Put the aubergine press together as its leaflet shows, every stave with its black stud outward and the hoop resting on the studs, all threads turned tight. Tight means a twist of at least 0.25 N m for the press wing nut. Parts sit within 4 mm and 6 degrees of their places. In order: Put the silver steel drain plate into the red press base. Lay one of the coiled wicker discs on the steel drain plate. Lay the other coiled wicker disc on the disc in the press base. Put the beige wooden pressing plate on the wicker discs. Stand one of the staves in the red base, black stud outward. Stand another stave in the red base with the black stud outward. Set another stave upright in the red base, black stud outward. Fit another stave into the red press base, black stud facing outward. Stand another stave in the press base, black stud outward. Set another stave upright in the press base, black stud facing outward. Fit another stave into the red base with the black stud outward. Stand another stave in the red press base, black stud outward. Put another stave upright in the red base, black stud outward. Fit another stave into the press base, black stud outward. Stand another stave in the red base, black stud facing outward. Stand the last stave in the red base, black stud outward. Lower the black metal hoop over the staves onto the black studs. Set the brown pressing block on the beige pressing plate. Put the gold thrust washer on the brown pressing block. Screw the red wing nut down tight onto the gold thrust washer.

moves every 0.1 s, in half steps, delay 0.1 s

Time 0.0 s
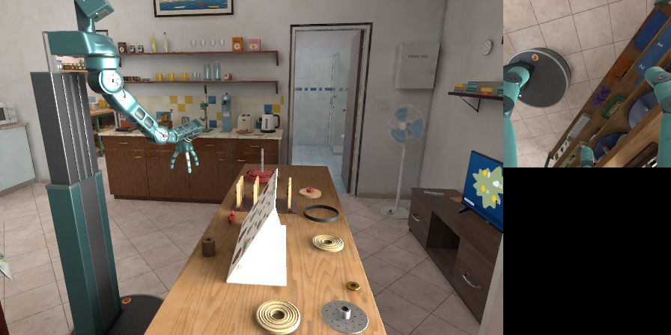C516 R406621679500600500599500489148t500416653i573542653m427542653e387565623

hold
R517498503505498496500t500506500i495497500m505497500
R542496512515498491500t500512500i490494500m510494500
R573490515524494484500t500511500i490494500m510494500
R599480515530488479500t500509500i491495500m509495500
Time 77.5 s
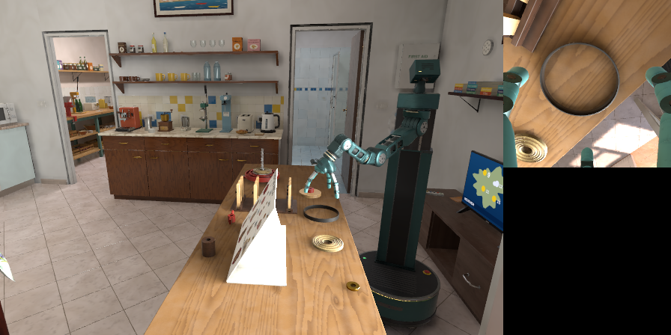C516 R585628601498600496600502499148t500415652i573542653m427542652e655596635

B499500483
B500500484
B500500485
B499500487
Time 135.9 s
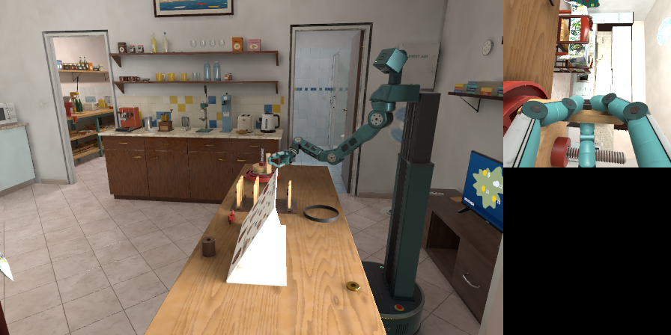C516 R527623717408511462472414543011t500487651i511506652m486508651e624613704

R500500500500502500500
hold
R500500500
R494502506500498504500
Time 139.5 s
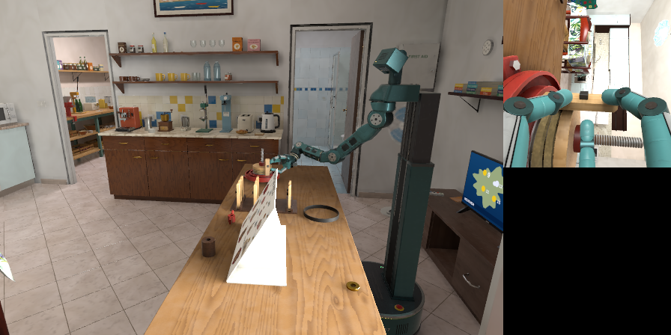C516 R532630722409508460474413542043t500470653i526515653m474515653e626613706

R543472477520468510500
R521466447530452512500
R495466419541438514500
R474470399547430515500
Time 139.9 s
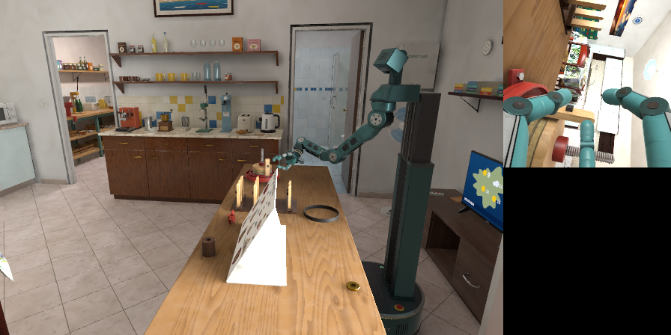C516 R540624715422510438472406519044t500470653i526515652m474515653e628613708

R458480383551428513500
R447490377555430511500
R449496371558434508500
R455500365560436510500
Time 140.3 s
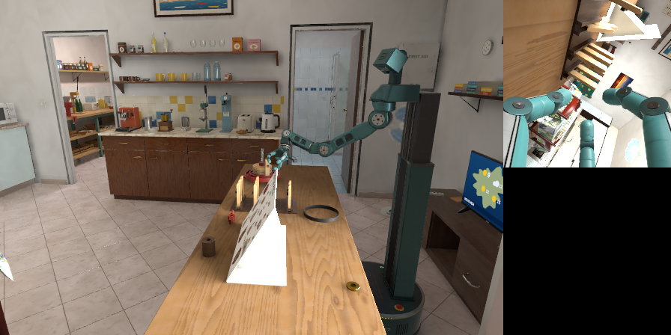C516 R531621686464538415486408464044t500470653i526515652m474515653e606598699

R464504362564436512500
R473506360567436514500
R484506360567434518500
R493506361565432520500
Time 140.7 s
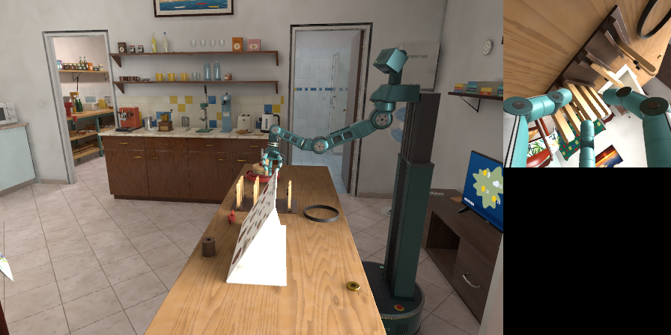C516 R526623657497574433522435427044t500470653i526515652m474515653e594590675

R501506363563428521500
R506504371558426520500
R507506379554422520500
R508510387550420518500
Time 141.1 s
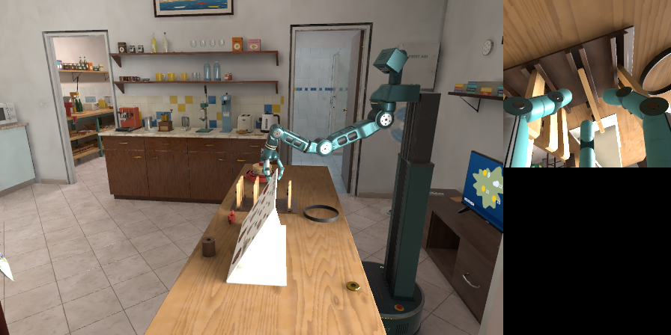C516 R526625633510594469564470430044t500470653i526515652m474515653e593588654

R503514398547420515500
R499516407541424514500
R498516428533436511500
R497516448524452508500
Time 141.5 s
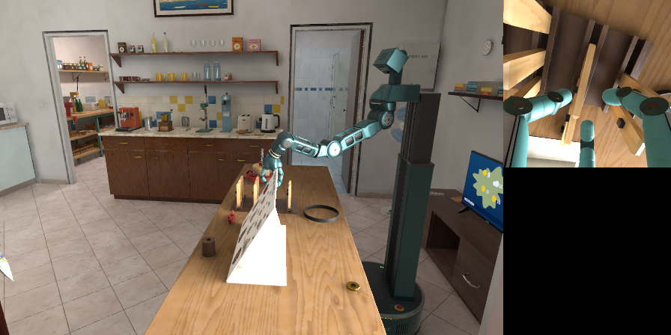C516 R527628612505599510597497476044t500470653i526515652m474515653e599585630

R495510473511474505500
R498502492503492502500
hold
hold
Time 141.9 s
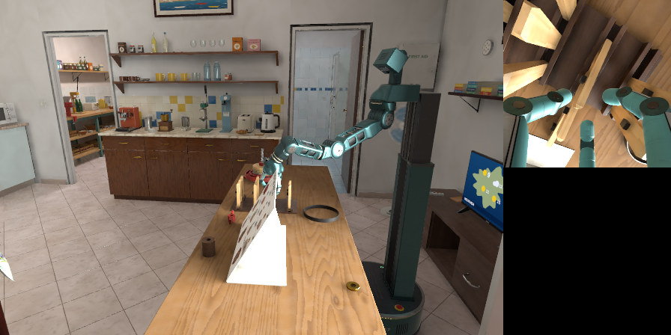C516 R526629608502599516599500488044t500470653i526515652m474515653e600584628

R502520501
R501540503
R499548502
R499542502
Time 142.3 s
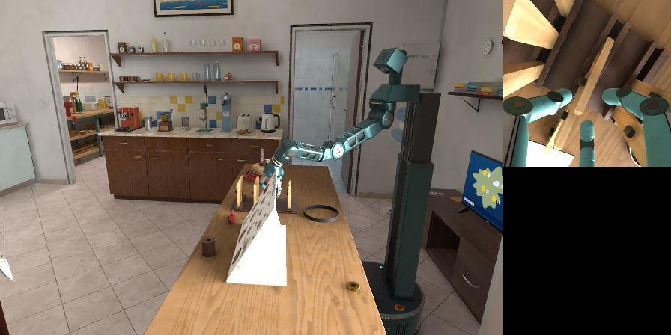C516 R526636609502599516599500488044t500470653i526515652m474515653e600586628

R500526500
R500510500
hold
hold
R500500500t500505500i496498500m505497500
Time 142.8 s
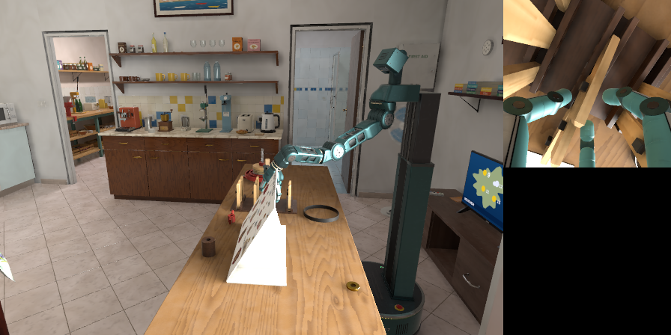C516 R526639609502599516599500488044t500470653i526515652m474515653e601587628

hold
Rt500505500i496498500m505497500
R500500500t500505500i496498500m505497500
Rt500505500i496498500m505497500
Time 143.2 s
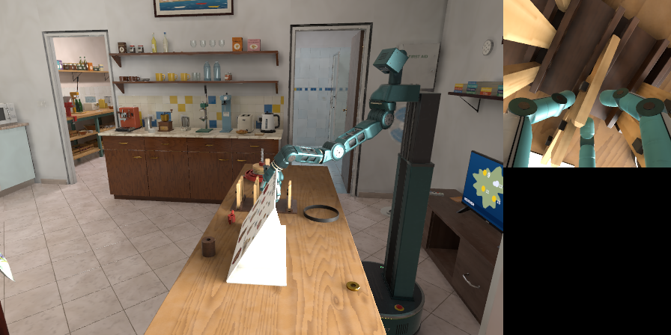C516 R526640609502599516599500488033t500476653i522513652m479512653e601587628

Rt500505500i496498500m505497500
Rt500505500i496498500m505497500
Rt500505500i496498500m505497500
Rt500505500i496498500m505497499
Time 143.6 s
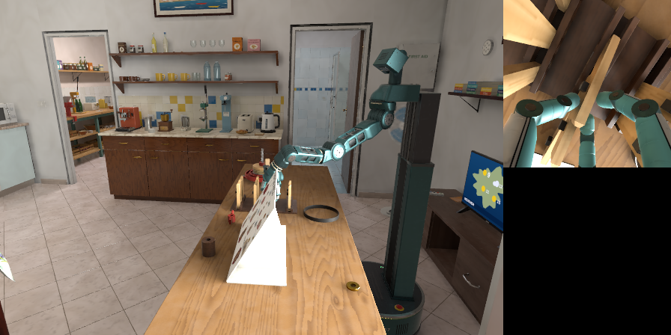C516 R526640609502599516599500488021t500482653i518510652m485509653e601587628

Rt500501500i496498500m502499499
Ri496497500
Rt500500499i495497500
R500496500i495497500
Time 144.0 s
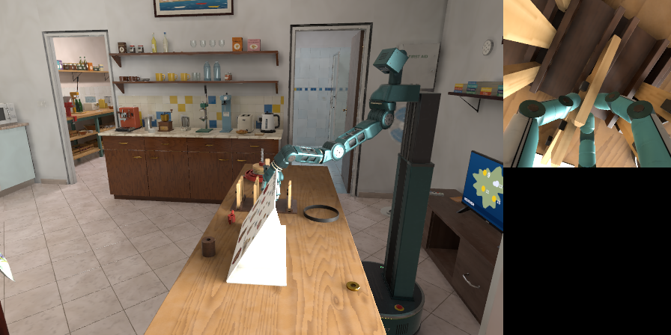C516 R526640609502599516599500488017t500481653i514508653m486508653e601587628

R500474500i495497499
R500448500i494497499
R500432500t500514493i485491490m515491491
R502430501t500526485i472484477m529483478
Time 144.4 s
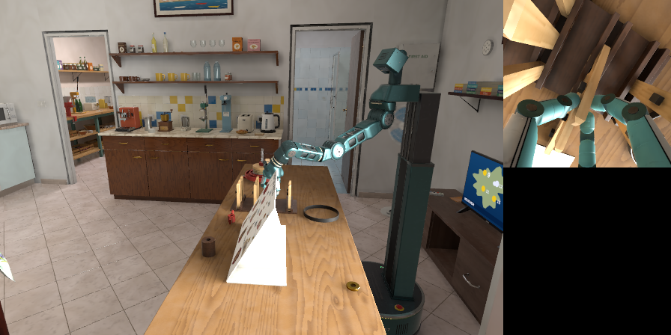C516 R526631608502599516599500488012t500481653i509505652m489507651e600585628

R498428506498500499500t500535476i465480465m536479466
R491428518496504500500t500536475i469482470m529482473
R475434548488510497500t500536476i471482472m527483475
R460442579480516494500t500535477i469482469m527483476
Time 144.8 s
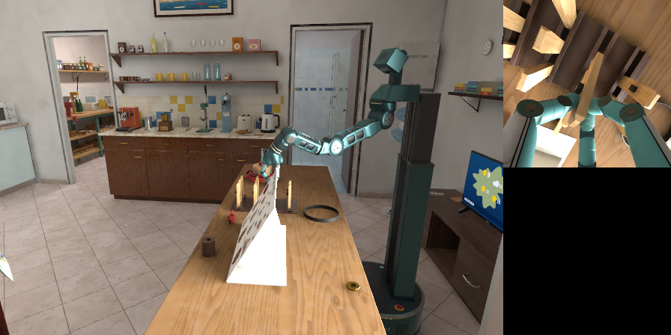C516 R524616613503599511599499484005t500481653i505503649m494503648e596579630

R450452610473520497500m526483476
R448464623471524501500i469481468m526483476
R451474630473526505500i469481468m526483476
R454478629476526508500i469480468m526483477
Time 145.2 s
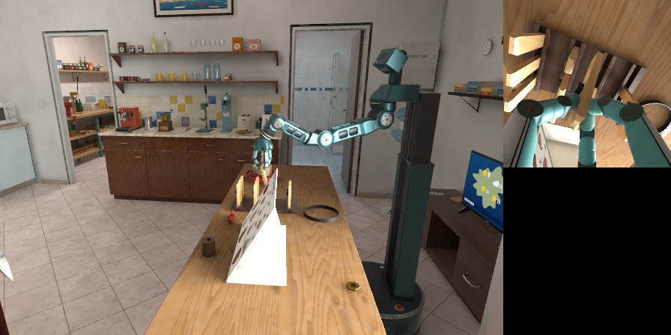C516 R513608637503600491595494469005t500481653i505503649m494503649e588573649

R458482630476528511500t500536476i469480467m525483477
R462484635477528514500i470480468m530483471
R467486638480528516500i470480468
R471486640482530517500i470480468
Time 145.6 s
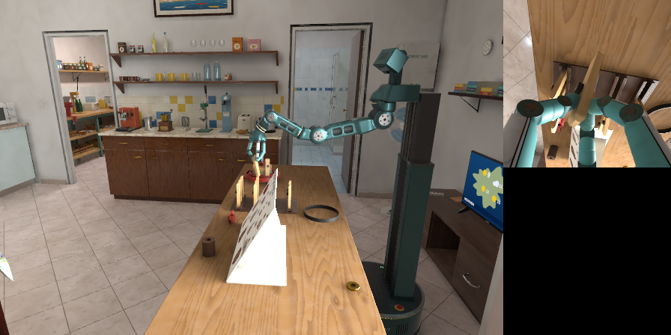C516 R505604665490596475587496451005t500481653i505503649m494503649e587573668

R476484639483530520500
R481484639483530520500
R488484639483530520500
R492482639484532521500
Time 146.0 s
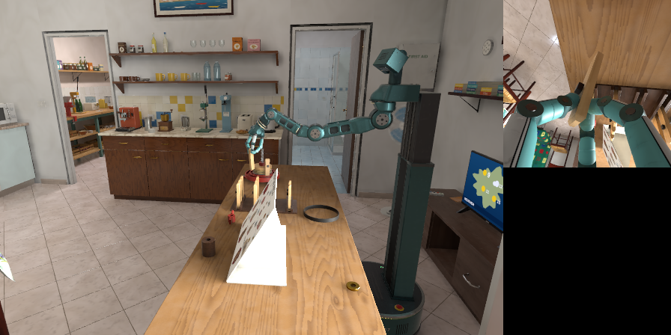C516 R500601691473591468576499435005t500481653i505503649m494503649e588573682

R500484639485530524500
R504486640485530524500
R510488638485528524500
R517490634485528524500
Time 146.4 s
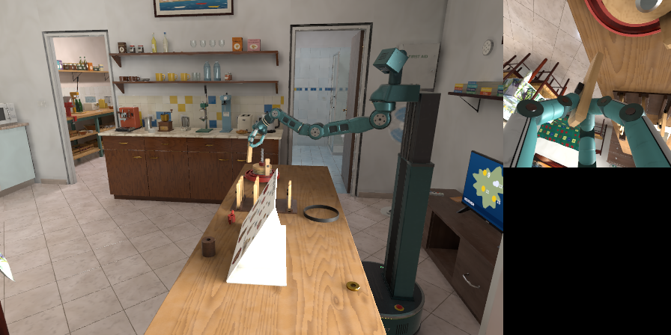C516 R500597725449579466558502418005t500481653i505503649m494503649e596573702

R527498633484526525500
R533506627484522525500
R538522609486518522500
R535538583490514520500
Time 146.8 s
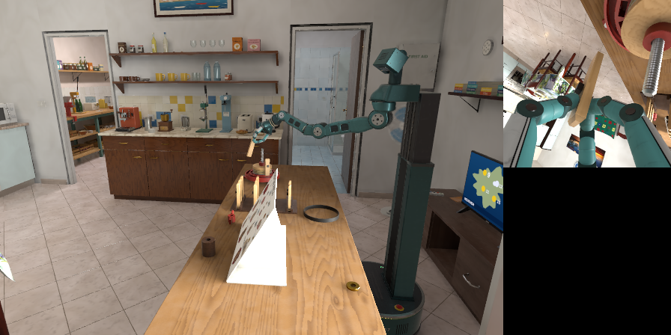C516 R505597749432566467544501410005t500481653i505503649m494503649e602575712

R525558542494508513500
R516570508497504505500
R510570488499502502500
R505562484
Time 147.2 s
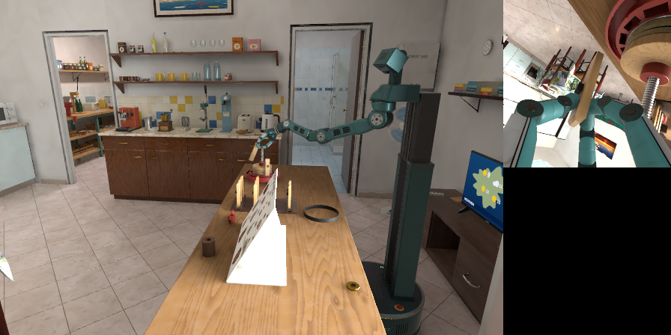C516 R510611756426559469539501408005t500481653i505503649m494503649e610587715

R503538488
hold
hold
Rt500535477i469481468m529482471
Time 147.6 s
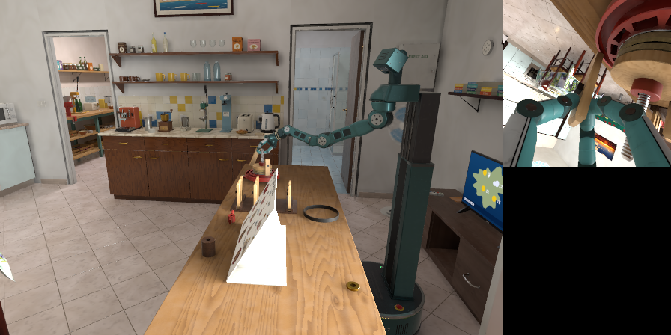C516 R511616754425559469539501408005t500481653i505503649m494503649e611590714

R502498501501500498500i469481468m529482471
R504490509510502488500i469481468m529482471
R508482517520508475500m529482471
R520482520525516464500m529482471
R532488517523528460500m529481471
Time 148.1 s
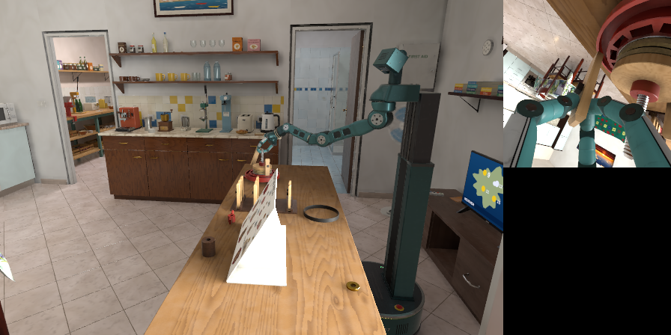C516 R512614757432570478536505407005t500481653i505503649m494503649e608587713

R528496504509546463500m529481471
R520506484498560470500m529481471
R513510472493562481500m529481471
R512512470493552489500m529481471
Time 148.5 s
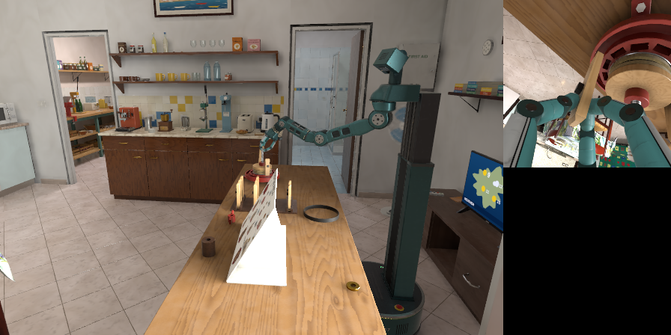C516 R518614758447585499509504400005t500481653i505503649m494503649e603585707

R508508479496530495500m529481471
R503504492499510497500m529481471
Rt501535477m529481471
Rt501535477m529481471
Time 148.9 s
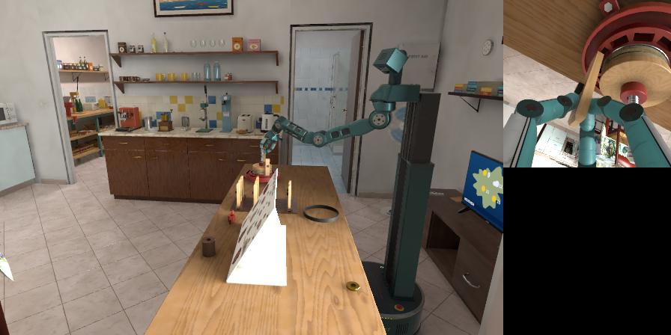C516 R519616754452587509484502401005t500481653i505503649m494503649e600585702

Rt501535477m529481471
Rt501535477m529481471
R501500498t501535477m529481470
Rt501535477m529481470
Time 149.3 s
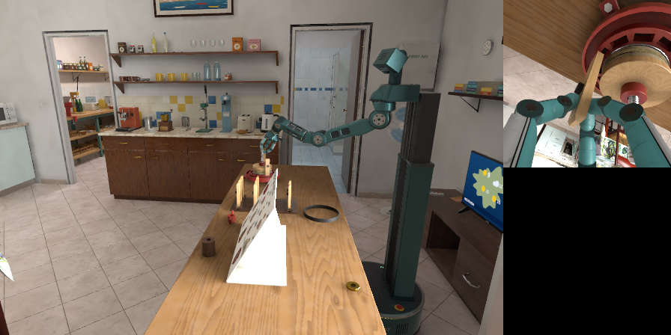C516 R519616754452587509484502401005t500481653i505503649m494503649e600585702

Rt501535477m529481470
Rt501535477m529480470
Rt501535477m529480470
Rt501535477m529480470
R500502496t501535477m528480470
R497508489498500499500t501535477m528480470
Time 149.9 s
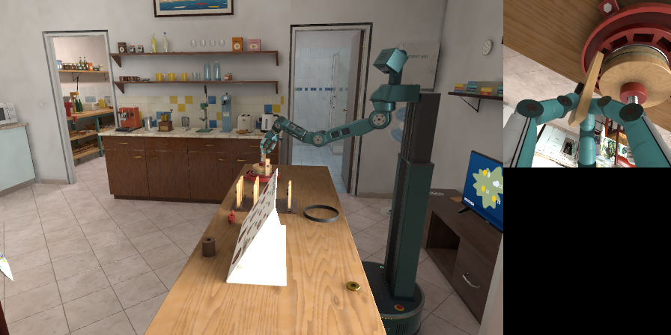C516 R520616754452587509484502401005t500481653i505503649m494503649e600586702

R499514487t501535477m528480470
R500514493t501535477m528480470
R501518498t501535477m528480470
R500522500t501535477m528480470
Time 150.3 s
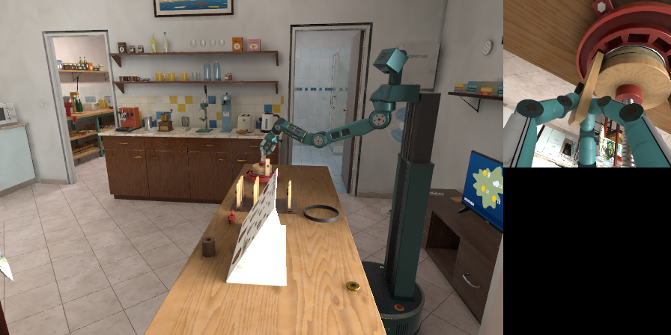C516 R519620752453588508484501401005t500481653i505503649m494503648e600587701

R500526500t501535477m528480470
R500528500t501535477m530483471
R498520499t501535477
Rt501535477
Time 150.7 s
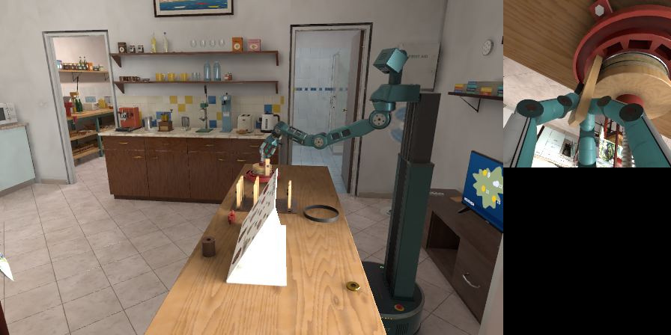C516 R519625752453588508485501401005t500481653i505503649m494503648e601588700

Rt501535477
Rt501535477
R500500500t501535477
Rt501535477
Rt501535477
Rt501535477
Rt501535477
Rt501535477
Rt501535477
Rt501535477
Rt501528484i475485477m524486479
R500498500t500510496i490494494m509495494
Rt500499500i501500500m499500500
R500498500t500499500
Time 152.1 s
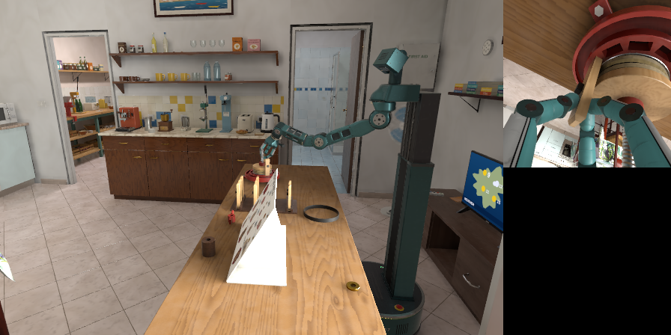C516 R519625752453588509484501401006t500480653i506503650m494504649e601589700

R500498500t500499500i502501500m499501500
Rt500499499m498501499
Rt500496499i506504500m493504500
Rt500490499i515509501m484509502
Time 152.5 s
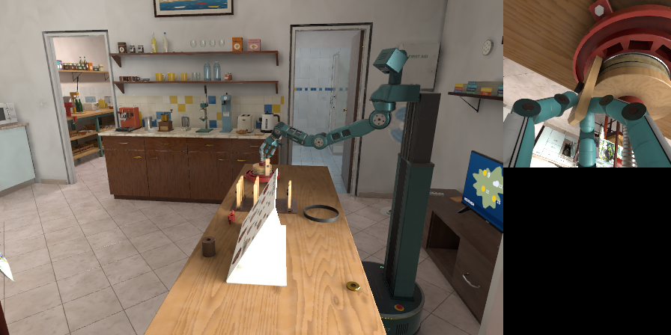C516 R519625752453588509485501401012t500477653i508505650m492505649e601589700

Ri515509502m485509503
Rt500497500m490506503
Rt500502500
hold
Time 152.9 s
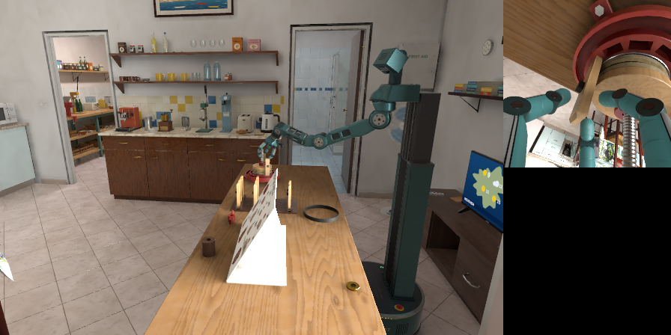C516 R519625752453588508485501401040t500470652i523513652m476514652e601589700

Ri501501501
Rt500501500
Rm499500500
hold
hold
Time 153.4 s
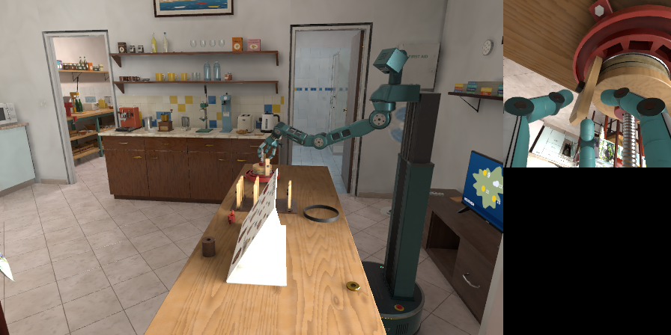C516 R519625752453588508484501401040t500472652i524514653m476514652e601589700

hold
R511478497t500498500i502501500m498501500
R521456497
R522440495
R518434490496500500500
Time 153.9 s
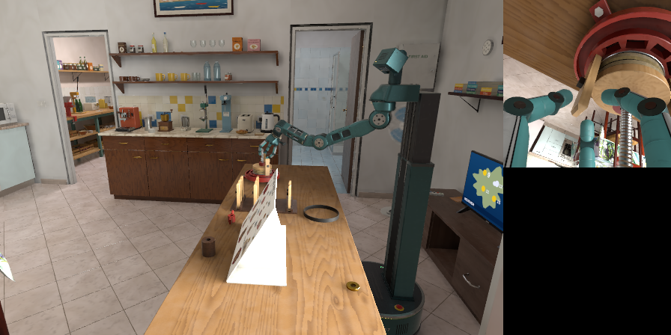C516 R521620752453588509484501401043t500470652i525515653m474515652e602590700

R506432471494500498500
R499436450492496497500
R491446428490492496500
R487456416490490496500
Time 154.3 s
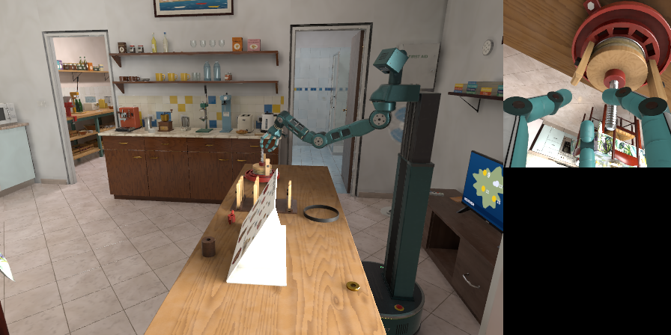C516 R523605744453588504486497401044t500470652i526515653m474515652e599586698

R483468407492488495500
R482478397493482493500
R480486386494476491500
R477492375495472490500
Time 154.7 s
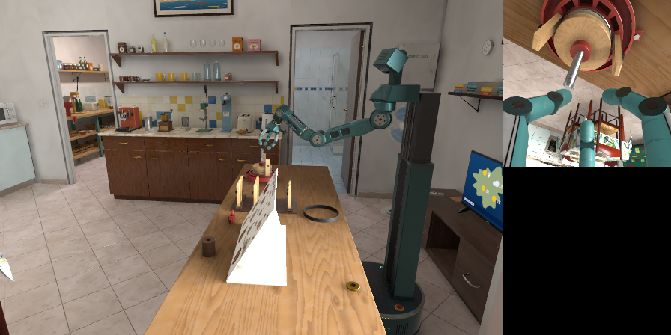C516 R520599723457590494497492400044t500470652i526515653m474515652e594583690

R478500366497466486500
R482508363501460484500
R484514364505456482500
R487518364509454482500
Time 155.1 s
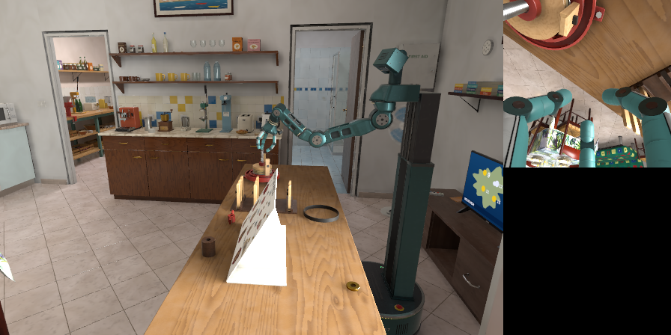C516 R516600694470594484522490403044t500470652i526515653m474515652e590581676

R489520363512452484500
R494524364513452487500
R499524362512452489500
R504526363514450490500
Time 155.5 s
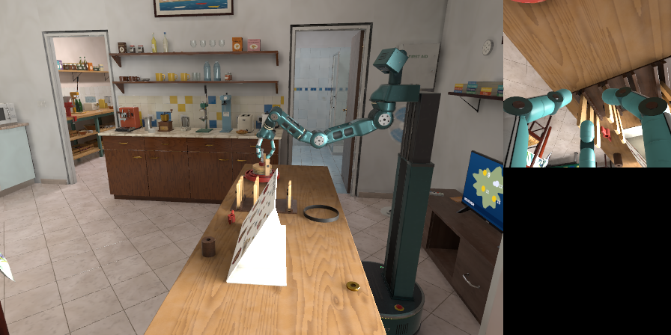C516 R514604669485598484549494413044t500470652i526515653m474515652e589579663

R507528365513450494500
R510530364512450496500
R513534366510450499500
R517536369507452500500
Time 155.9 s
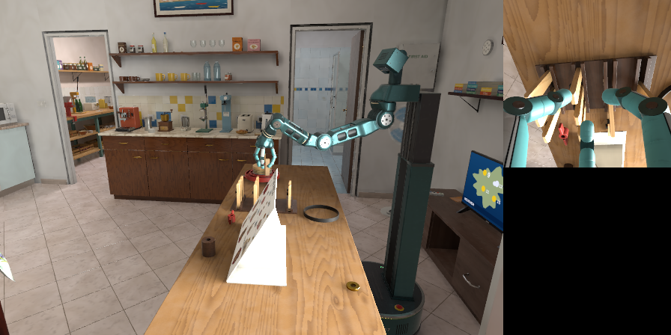C516 R516610640496600491577497437044t500470652i526515653m474515652e591579647

R520542375504456500500
R521544381502460501500
R524552390500462500500
R523556399501464498500
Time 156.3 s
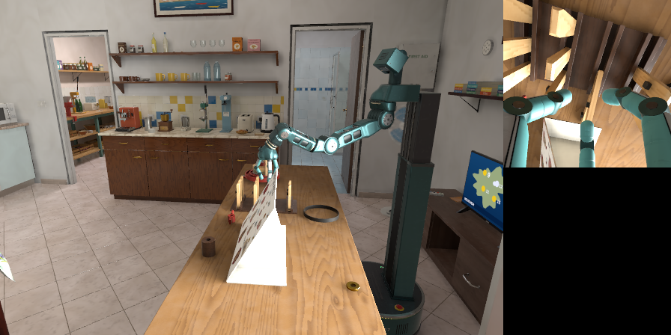C516 R520618613499600495594500466044t500470652i526515653m474515652e595581634

R521554418500472500500
R516542441499478502500
R509526470498488499500
R503508492498496499500
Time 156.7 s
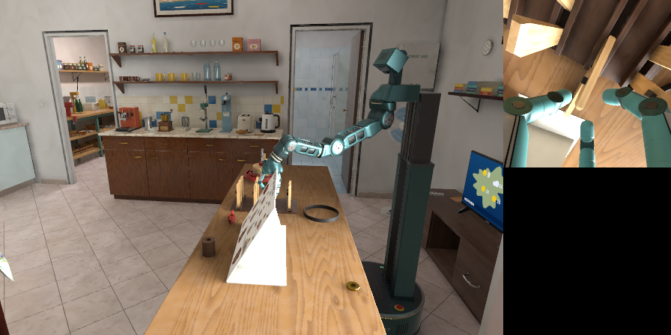C516 R524629595500600496599499487044t500470652i526515653m474515652e599581626

hold
R499500502
hold
R500498500
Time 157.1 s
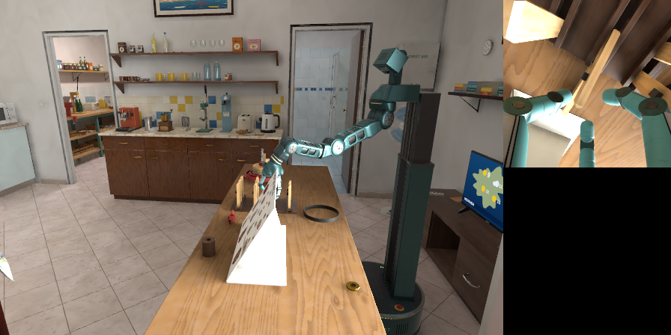C516 R525631594501600495599499489044t500470652i526515653m474515652e599581626

hold
hold
R500516500
R500532500
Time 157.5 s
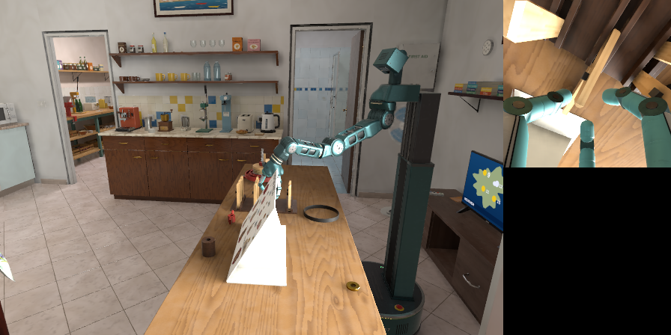C516 R525631594501600495599499489044t500470652i526515653m474515652e599581626

R500542500
R500538500
R502524501
hold
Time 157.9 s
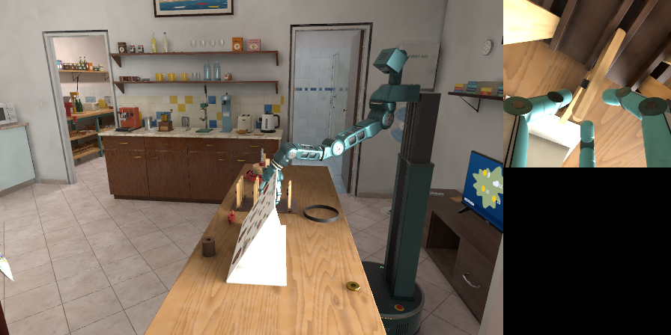C516 R525638594501600495599499489044t500470652i526515653m474515652e600582626

hold
hold
Rt500503500i497498500m502499500
Rt500505500i495497500m504498500
R500502500t500505500
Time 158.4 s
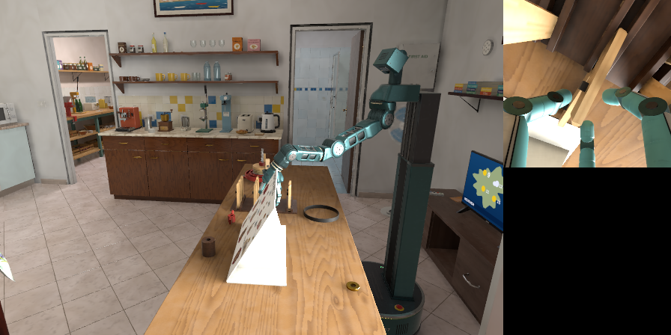C516 R525639594501600495599499489042t500471652i525514653m474515652e600583626

Rt500505500i495497499m504498500
Rt500505500i495497499m504498500
Rt500505500i495497500m504498500
Rt500505500m504498500
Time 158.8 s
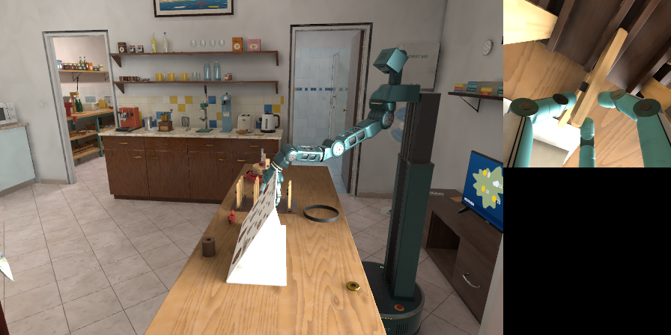C516 R525639594501600495599499489031t500477652i520511652m478512652e600583626

Rt500505500i496498500m504498500
Rt500505500i495497500m504498500
Rt500505500m504498500
Rt500499500i500500499m504498500
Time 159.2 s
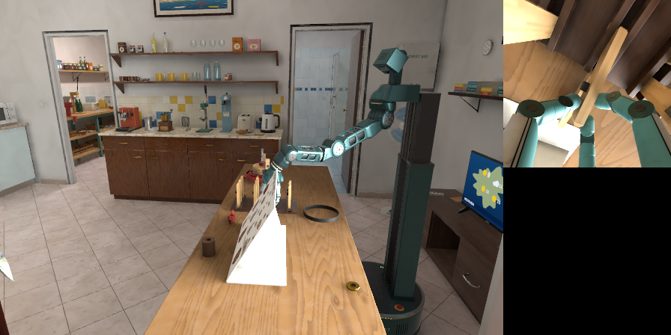C516 R525639594501600495599499489020t500483653i515509653m483510653e600583626

Rt500499499i501500499m505497500
hold
Rm505497499
Rt500514494i485491492m515492491
